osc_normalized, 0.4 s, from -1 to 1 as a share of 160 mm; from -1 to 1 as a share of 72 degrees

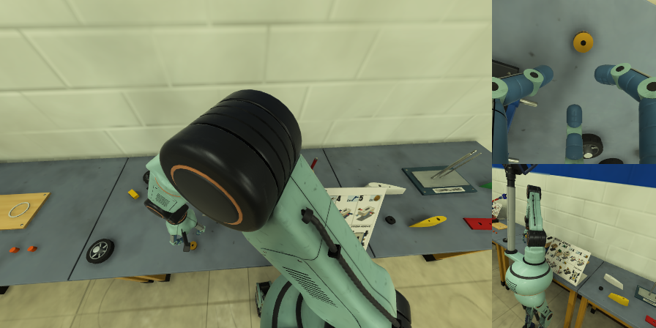R 250 403 123, -1 2 -100, 15 99 2, 48, tips 0 -32 147, 28 16 146, -27 16 146. Base. Camera 43 205 767, 62 -4 -78, -7 -100 0

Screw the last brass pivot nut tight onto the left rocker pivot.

[-0.100, 0.045, -0.254, -0.013, -0.013, 0.101, 0.32, 0.000, 0.000, 0.000, 0.000, 0.000, 0.000, 0.000, 0.000, 0.000, 0.000, 0.000, 0.000]
